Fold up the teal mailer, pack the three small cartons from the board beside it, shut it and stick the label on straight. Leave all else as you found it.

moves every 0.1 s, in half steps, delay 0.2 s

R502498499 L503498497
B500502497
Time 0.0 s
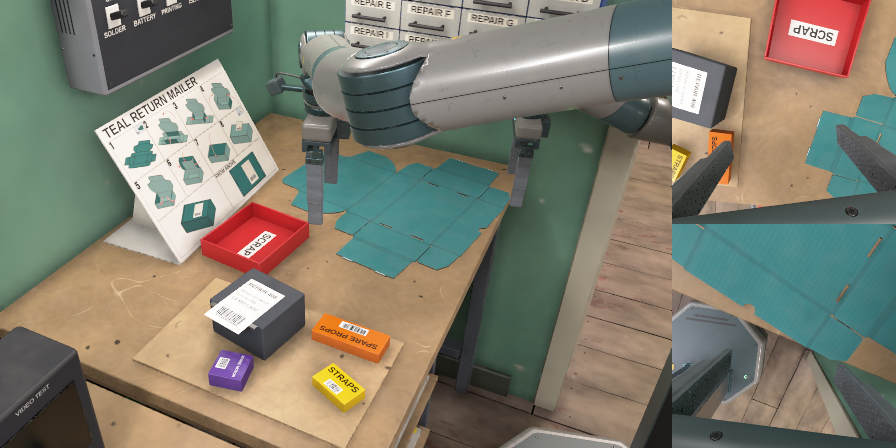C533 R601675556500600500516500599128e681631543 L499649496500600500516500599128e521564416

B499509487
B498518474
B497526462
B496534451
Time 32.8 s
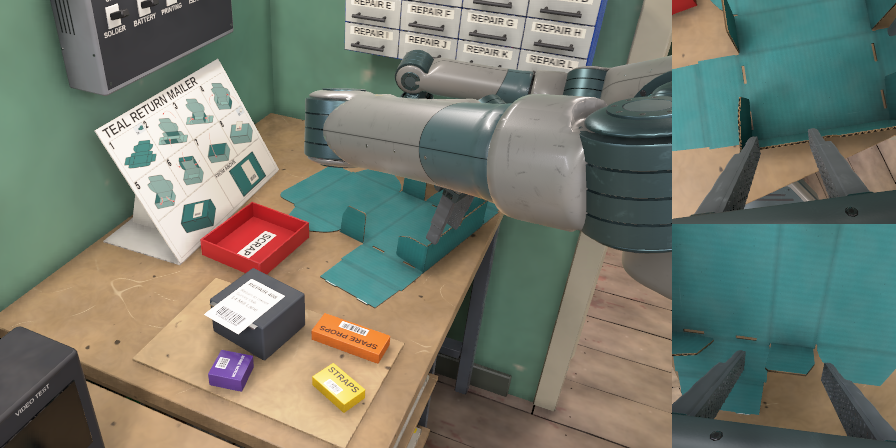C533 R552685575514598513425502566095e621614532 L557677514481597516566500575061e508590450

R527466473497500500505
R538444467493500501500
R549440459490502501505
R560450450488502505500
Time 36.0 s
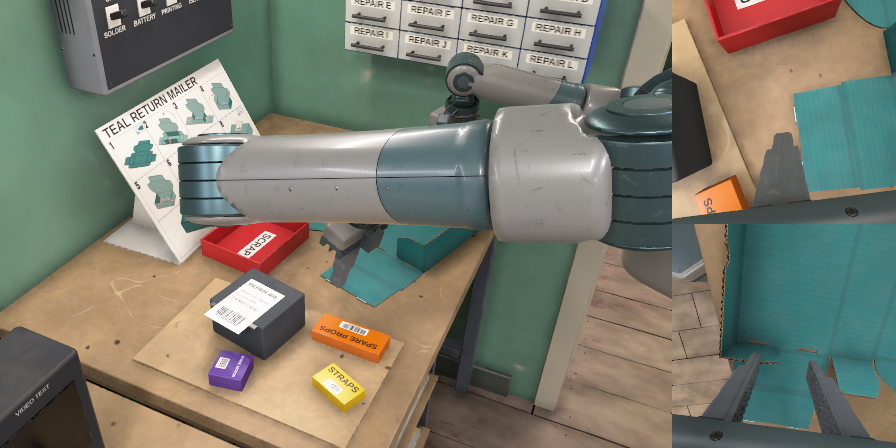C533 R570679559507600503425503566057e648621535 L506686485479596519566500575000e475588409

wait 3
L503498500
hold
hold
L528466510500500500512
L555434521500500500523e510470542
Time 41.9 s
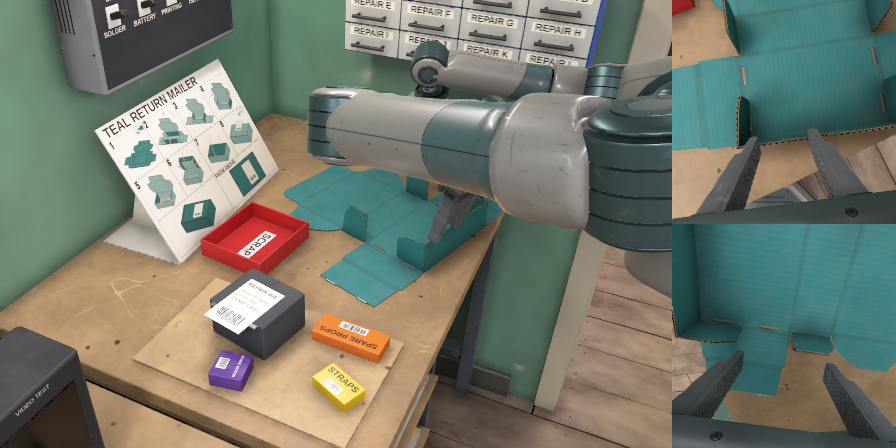C533 R557673573517597518425501566099e627611537 L557677515480596517566500575060e508590451

R473566515492500507500
R491572505
R498562501
R499538498500500503500
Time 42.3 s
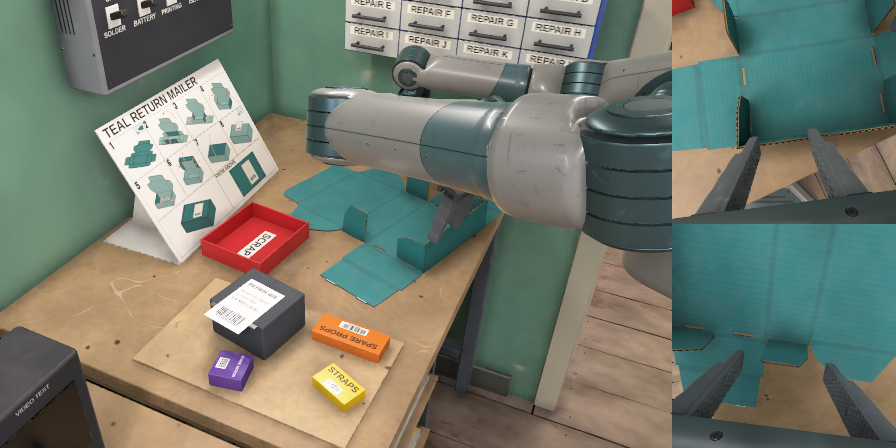C533 R552682576515598514425502567099e620610534 L557677515480596517566500575060e508590451

hold
R502508499
hold
hold
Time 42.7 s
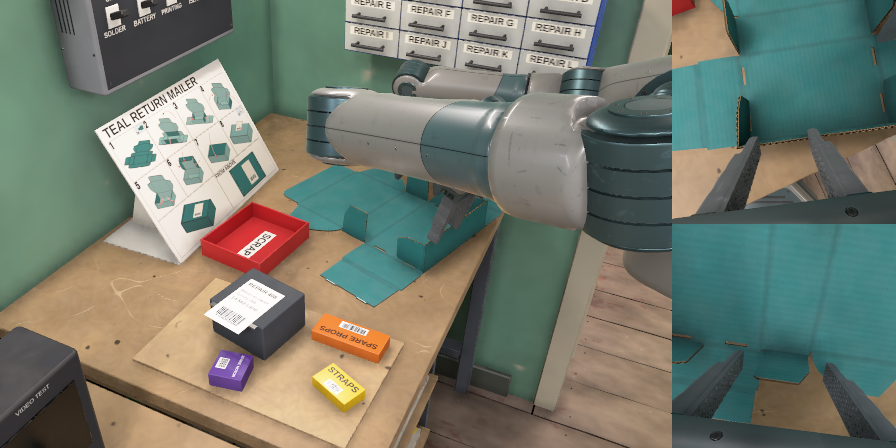C533 R551686576514598513425502567099e619612532 L557677515480596517566500575060e508590451

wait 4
R502500499
hold
hold
R511504488500500500495
R518506479
R523494472500504500500
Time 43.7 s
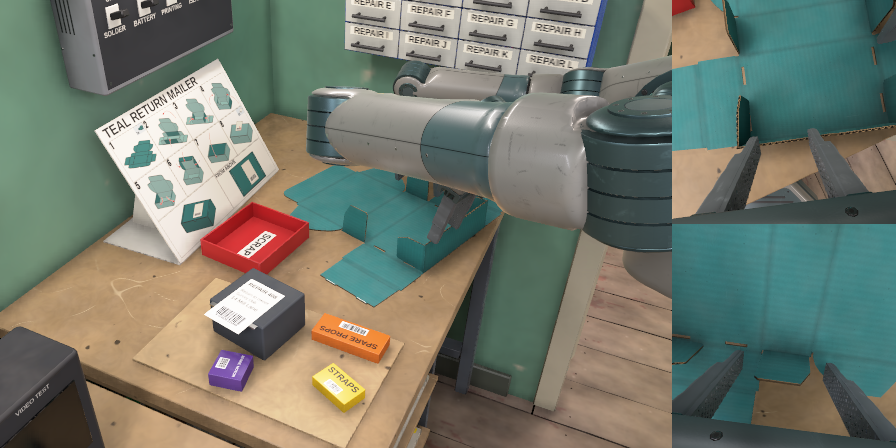C533 R552687576514598513425501567098e620613533 L557677515480596517566500575060e508590451

R523476472497508500505
R523460472494510500500
R525454470492512499504
R531454465490512501500
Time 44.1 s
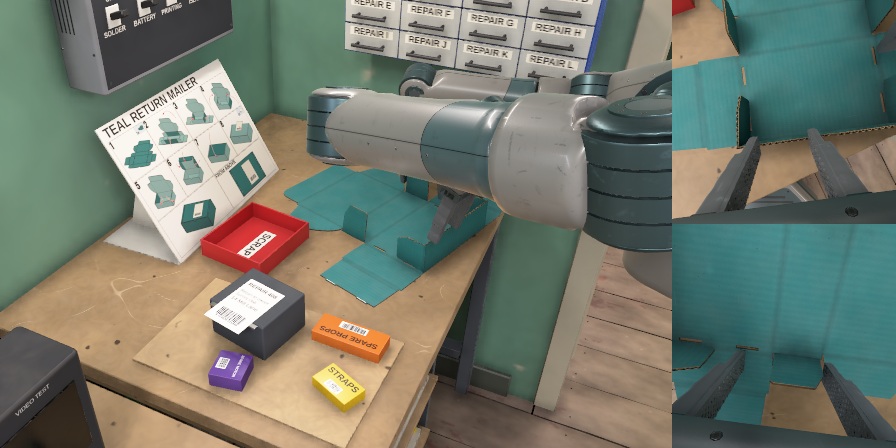C533 R555684572514598512427502569100e626615534 L557677515480596517566500575060e508590451

R538456461490510504500
R548466455491504508500
R557476453491496511512e585514516
R560488456492490512500e590516512
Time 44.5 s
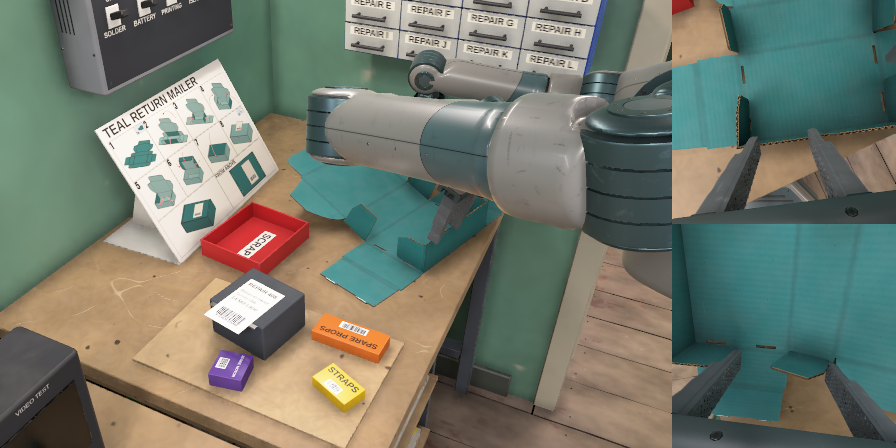C533 R559678567513599508431503572104e634616536 L558677515480597517567500575060e508590451

R555498463492486509492
R542510472494488505500
R531520478493490498479
R522528483
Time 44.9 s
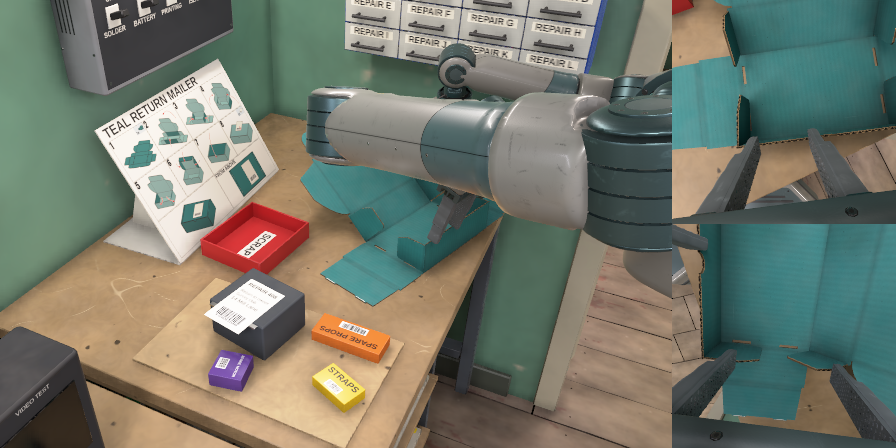C533 R567675561504600507427498569109e648618537 L558677515480596518567500575060e508590451

R518532487495498494481
R514536488
R510534494496500493486
R507534496
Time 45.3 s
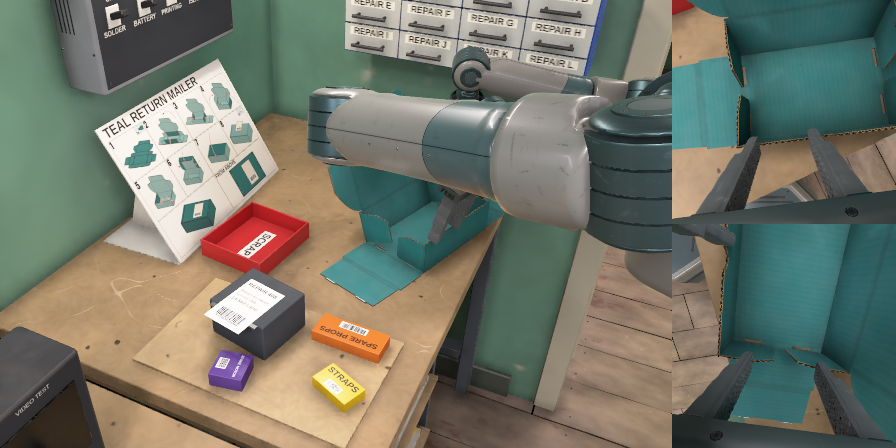C533 R571676558503600506425498567071e651619537 L558677515480596518567500575060e508590451

hold
R500524500496500495500
hold
hold
